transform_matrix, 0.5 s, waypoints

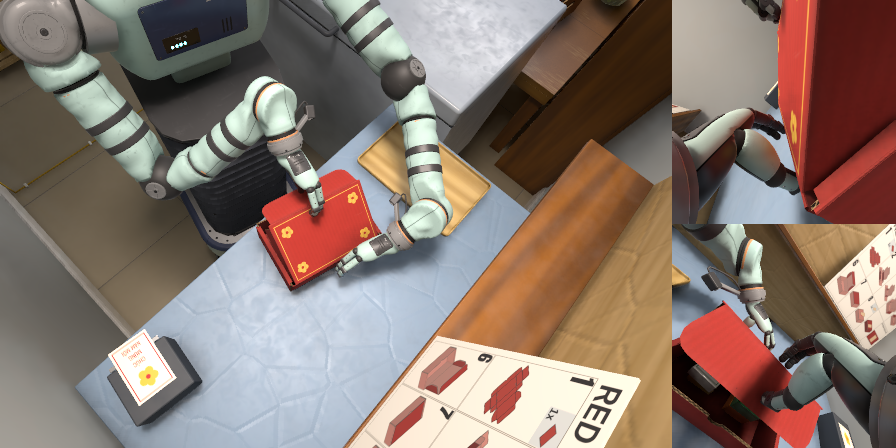R 439 42 163, 22 -6 -97, 97 0 22, 46, tips 12 10 104, 17 69 105, 4 69 105. L 579 81 48, -1 -34 -94, 0 94 -34, 67, tips 13 1 104, 18 -79 106, 3 -80 105. Base. Camera 722 -144 903, -26 26 -93, 52 85 9
right matrix: 0.008 0.975 0.222 0.439 0.998 0.005 -0.055 0.042 -0.055 0.222 -0.973 0.163; gripper: 0.046; thumb: 0.012 0.010 0.104; index: 0.017 0.069 0.105; middle: 0.004 0.069 0.105
left matrix: -1.000 0.005 -0.007 0.579 0.007 0.940 -0.341 0.081 0.004 -0.341 -0.940 0.048; gripper: 0.067; thumb: 0.013 0.001 0.104; index: 0.018 -0.079 0.106; middle: 0.003 -0.080 0.105
base: 0.000 0.000 0.000

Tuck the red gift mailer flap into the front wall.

right matrix: 0.059 0.907 0.418 0.442 0.990 -0.001 -0.139 0.042 -0.125 0.422 -0.898 0.123; gripper: 0.047; thumb: 0.013 0.010 0.105; index: 0.018 0.070 0.105
left matrix: -1.000 0.015 -0.003 0.570 0.016 0.939 -0.343 0.079 -0.002 -0.343 -0.939 0.044; thumb: 0.013 0.001 0.105
